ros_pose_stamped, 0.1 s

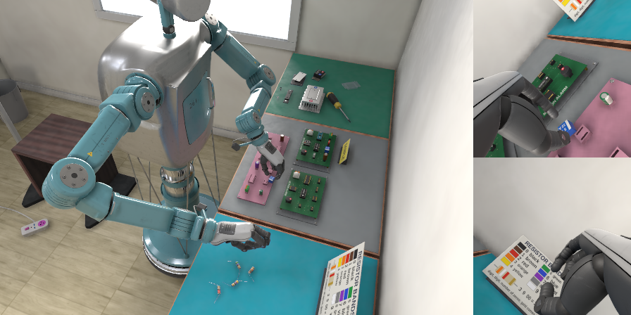R 483 -410 160, 61 10 -79, 78 14 61, 10, tips 17 29 107, 18 65 108, 6 43 74. L 421 -35 32, 5 -1 -100, -97 22 -5, 13, tips 15 -27 125, 16 -67 125, 6 -43 74. Base. Camera 594 -904 1020, -23 66 -72, 94 33 0
right_pose: {position: {x: 0.4828, y: -0.4102, z: 0.1603}, orientation: {x: 0.609, y: 0.724, z: 0.248, w: 0.210}}
right_gripper: {position: 0.0102}
right_thumb: {thumb_x: 0.0174, thumb_y: 0.0291, thumb_z: 0.1069}
right_index: {index_x: 0.0178, index_y: 0.0650, index_z: 0.1079}
right_middle: {middle_x: 0.0063, middle_y: 0.0435, middle_z: 0.0742}
left_pose: {position: {x: 0.4212, y: -0.0347, z: 0.0319}, orientation: {x: -0.623, y: 0.782, z: -0.019, w: 0.014}}
left_gripper: {position: 0.0130}
left_thumb: {thumb_x: 0.0149, thumb_y: -0.0270, thumb_z: 0.1247}
left_index: {index_x: 0.0156, index_y: -0.0666, index_z: 0.1253}
left_middle: {middle_x: 0.0065, middle_y: -0.0434, middle_z: 0.0743}
base: {forward: 0.0000, left: 0.0000, turn_left: 0.000}

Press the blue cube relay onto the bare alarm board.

right_pose: {position: {x: 0.4828, y: -0.4104, z: 0.1602}, orientation: {x: 0.609, y: 0.724, z: 0.248, w: 0.210}}
right_thumb: {thumb_x: 0.0174, thumb_y: 0.0285, thumb_z: 0.1068}
right_index: {index_x: 0.0178, index_y: 0.0648, index_z: 0.1078}
right_middle: {middle_x: 0.0063, middle_y: 0.0436, middle_z: 0.0737}
left_pose: {position: {x: 0.4213, y: -0.0346, z: 0.0258}, orientation: {x: -0.623, y: 0.782, z: -0.019, w: 0.014}}
left_gripper: {position: 0.0153}
left_thumb: {thumb_x: 0.0147, thumb_y: -0.0254, thumb_z: 0.1249}
left_index: {index_x: 0.0153, index_y: -0.0680, index_z: 0.1255}
left_middle: {middle_x: 0.0064, middle_y: -0.0434, middle_z: 0.0746}
base: {forward: -0.0001, left: -0.0003, turn_left: 0.000}
